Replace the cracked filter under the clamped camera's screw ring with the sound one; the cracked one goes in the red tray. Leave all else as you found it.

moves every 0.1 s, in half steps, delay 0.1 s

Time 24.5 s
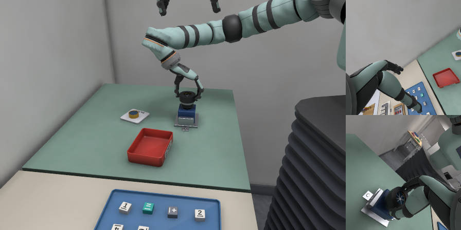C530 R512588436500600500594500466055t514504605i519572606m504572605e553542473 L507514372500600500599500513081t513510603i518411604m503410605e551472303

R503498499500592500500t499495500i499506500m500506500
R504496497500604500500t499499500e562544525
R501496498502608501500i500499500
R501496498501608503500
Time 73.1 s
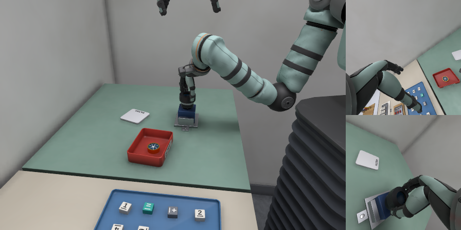C530 R512588437501600500463500593049t512508604i518570606m502569605e583583424 L507514372500600500599500513081t513510603i518411604m503410605e551472303

R501496498500484500500t501498500i500502500m501502500e504502530
R501496498500464500500t501497500i500503500m500503500
R501496498500440500500t500492500i500509500m501509500
R502496501499418502500t500494500i500507500m501507500e526488635
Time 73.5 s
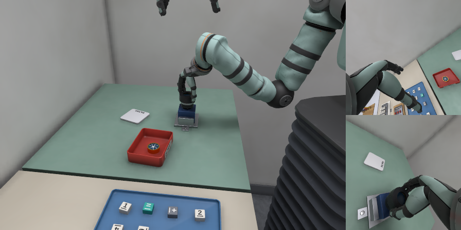C530 R511588436501600501440500580057t513504605i518575606m503573605e586584436 L507514372500600500599500513081t513510603i518411604m503410605e551472303

R502496501499402502500i500503500
R503498499498394499500
R502496497498390499500t500501500
R502494497498388499500t500501500
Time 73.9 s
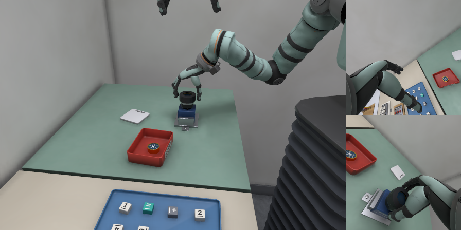C530 R511589437500600501401500514065t513500605i518578606m504577605e592573470 L507514373500600500599500513081t513510603i518411604m503410605e551472303

R502494497498390499500e510432585
R501494498497390501500
R501494498497390501500e479452538
R500494500497390501500e458464518
